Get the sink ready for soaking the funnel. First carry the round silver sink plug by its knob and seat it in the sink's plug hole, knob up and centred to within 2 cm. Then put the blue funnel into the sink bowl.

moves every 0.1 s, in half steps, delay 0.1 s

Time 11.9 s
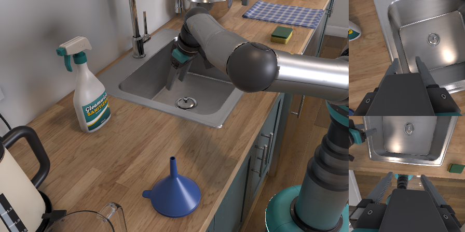C539 R552585483499600500549500587080e615541501 L495637453470592525563500577049e535580375

L508468393500486500500e542512414
L506468392500486500500
L508468393500486500500
L507472390500486502500
L503474389500488502500
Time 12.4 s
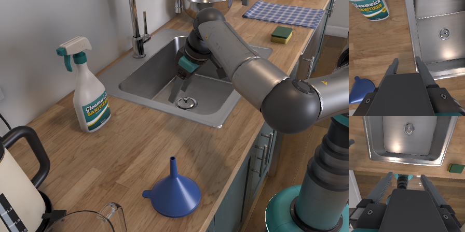C539 R552585483499600500549500587080e616541501 L498628424466592522553499585049e547585352

L501474389500486502500
L499476390500486502500
L497480388500486502500
L496484386500486502500
L493486387500486502500
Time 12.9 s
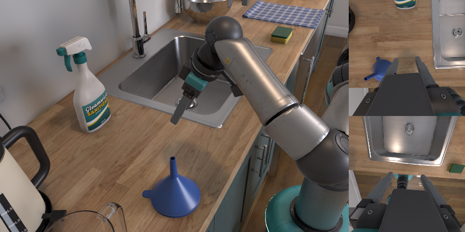C539 R552585483499600500549500587080e616541501 L499622394462591518542500591049e559600338

L490488390498486501500
L490490401498486500500
L492494418500488500500
L494496449
L497498479
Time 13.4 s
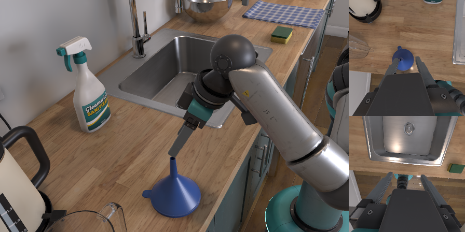C539 R552585483499600500549500587080e616541501 L498619367460590514531499595049e566609334

L498498493498498501500
L499500498
hold
L500500500
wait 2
L494522500
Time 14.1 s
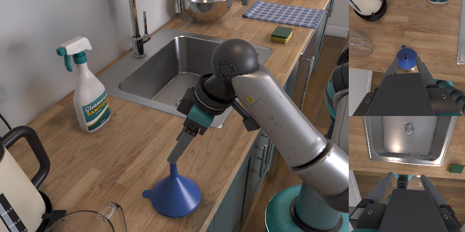C539 R552585483499600501549500587080e616541501 L497619363459590512530500596049e567609333

L488544499
L486558499
L485558500e513524497
L487550501
L490536499
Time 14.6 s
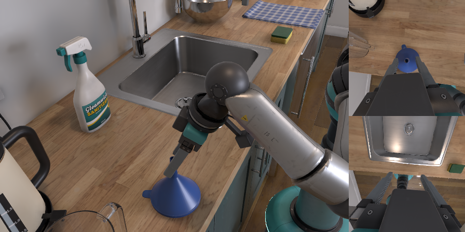C539 R552585483499600501549500587080e616541501 L495630363459590512530501595049e570613332

L496520499
hold
hold
hold
L500500500500500500466
hold
